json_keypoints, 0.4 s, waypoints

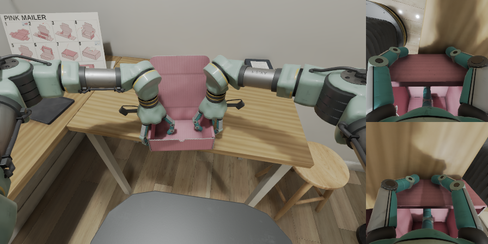R 547 -25 821, 0 2 -100, -94 34 1, 36, tips 0 -27 147, 18 9 148, -27 16 147. L 501 170 816, 1 -2 -100, 77 64 -1, 84, tips 0 51 147, 43 -25 147, -43 -24 146. Base. Head 8 48. Camera 104 12 1340, 66 9 -75, 14 -99 0
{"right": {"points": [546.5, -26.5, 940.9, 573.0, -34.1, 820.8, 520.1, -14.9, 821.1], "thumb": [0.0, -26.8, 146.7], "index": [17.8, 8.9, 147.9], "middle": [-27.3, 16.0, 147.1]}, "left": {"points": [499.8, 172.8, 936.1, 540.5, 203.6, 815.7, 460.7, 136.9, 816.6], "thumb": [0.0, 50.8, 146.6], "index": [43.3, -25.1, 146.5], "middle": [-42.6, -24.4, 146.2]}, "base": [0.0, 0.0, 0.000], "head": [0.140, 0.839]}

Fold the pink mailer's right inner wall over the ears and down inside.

{"right": {"points": [546.7, -26.5, 939.9, 565.1, -31.4, 819.8, 528.3, -18.0, 820.0], "thumb": [0.0, -27.6, 146.6], "index": [8.1, 4.6, 147.2], "middle": [-26.1, 14.8, 147.0]}, "left": {"points": [499.9, 171.8, 933.5, 541.7, 204.8, 813.2, 458.9, 136.0, 813.7], "thumb": [0.0, 51.1, 146.6], "index": [42.9, -25.3, 146.5], "middle": [-46.6, -27.4, 147.2]}}
